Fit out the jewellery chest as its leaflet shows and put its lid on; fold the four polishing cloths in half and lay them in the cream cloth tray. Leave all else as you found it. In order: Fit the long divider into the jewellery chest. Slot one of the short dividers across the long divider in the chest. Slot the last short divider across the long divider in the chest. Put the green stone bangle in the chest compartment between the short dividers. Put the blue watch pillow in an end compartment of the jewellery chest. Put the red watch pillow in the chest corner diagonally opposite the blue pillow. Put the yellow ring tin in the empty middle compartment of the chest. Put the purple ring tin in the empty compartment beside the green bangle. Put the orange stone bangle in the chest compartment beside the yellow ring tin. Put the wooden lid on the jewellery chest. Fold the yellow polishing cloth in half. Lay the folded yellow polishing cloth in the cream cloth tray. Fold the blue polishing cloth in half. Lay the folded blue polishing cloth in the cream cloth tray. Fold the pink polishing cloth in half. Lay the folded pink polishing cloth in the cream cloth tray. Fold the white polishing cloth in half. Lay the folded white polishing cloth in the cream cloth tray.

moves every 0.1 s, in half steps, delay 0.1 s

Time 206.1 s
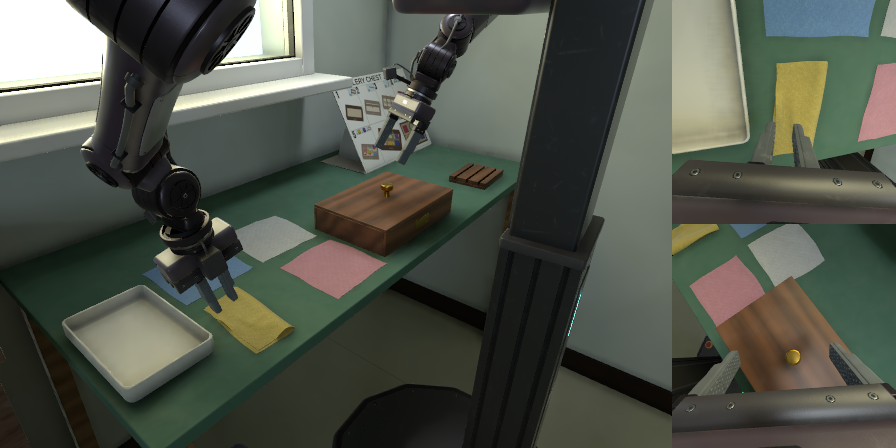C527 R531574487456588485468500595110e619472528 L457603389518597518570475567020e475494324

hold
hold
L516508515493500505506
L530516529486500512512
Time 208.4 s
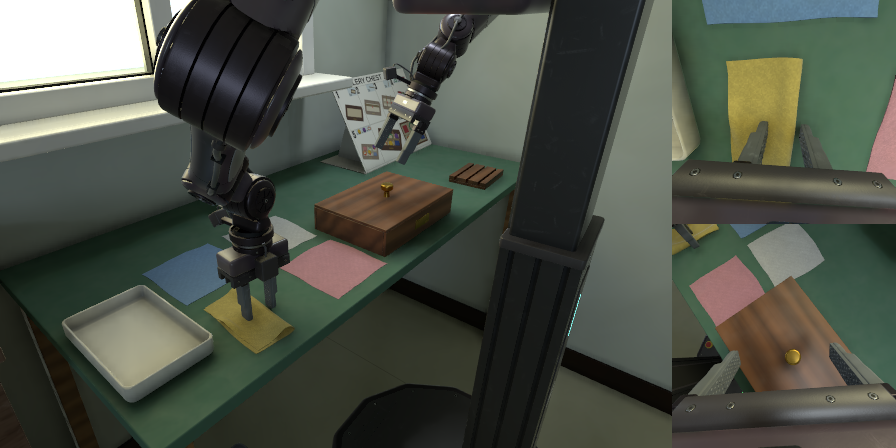C527 R531574487456588485468500595110e619472528 L467617400500600499572500570038e481509334

L500502498
hold
hold
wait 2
L502502498502500500496
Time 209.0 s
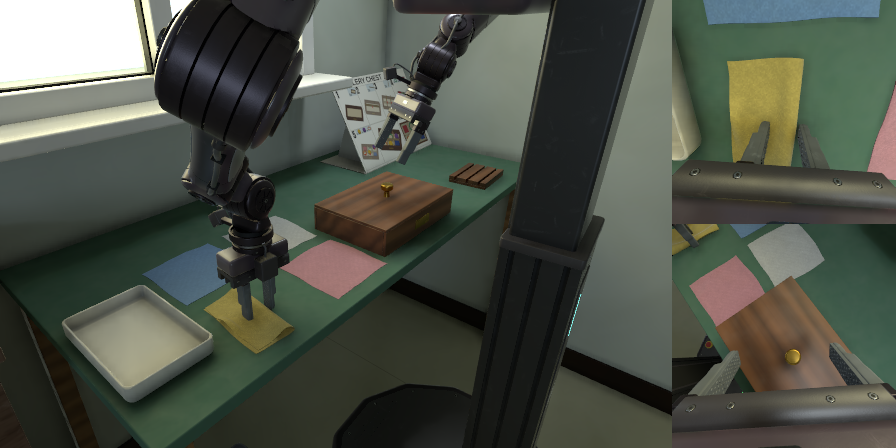C527 R531574487456588485468500595110e619472528 L467617400500600499572501570035e481509334

hold
L500502498500500498494
L501502496
L501502496500500500497
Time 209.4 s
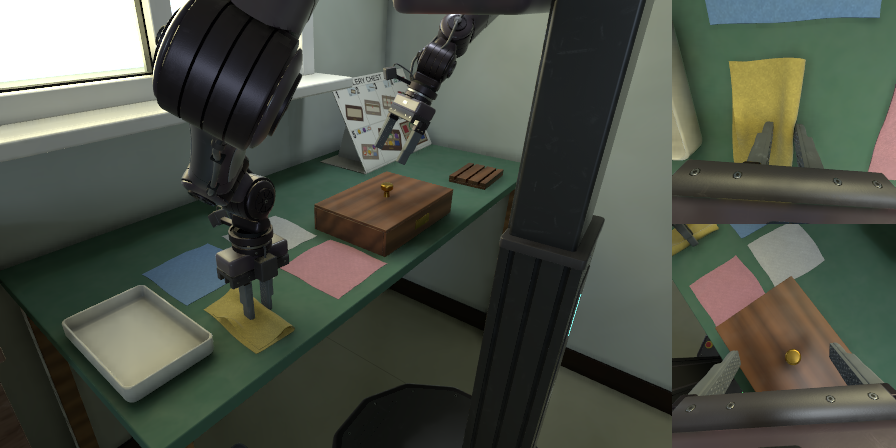C527 R531574487456588485468500595110e619472528 L467617400500600499572501570025e481509334

L499502496
L499502496502500500496
L497502493
L497502495500500498494
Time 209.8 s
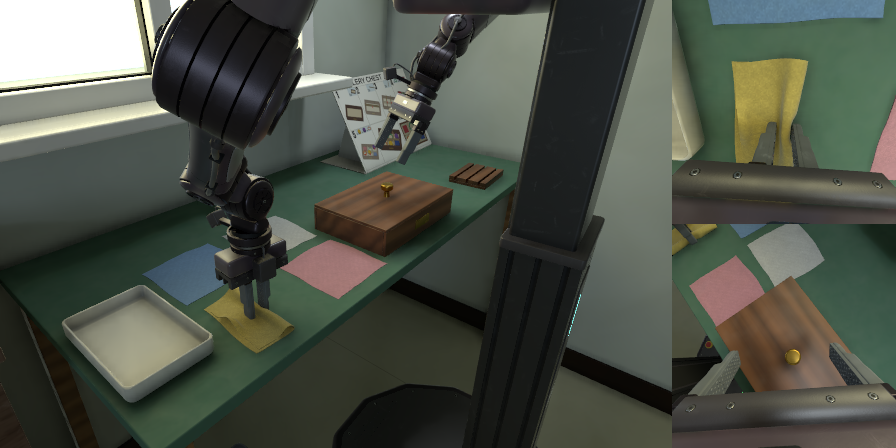C527 R531574487456588485468500595110e619472528 L466617399499600500572501570018e481508333

L497502493
L497502495500500500494
L497502493500500500494
L497502495
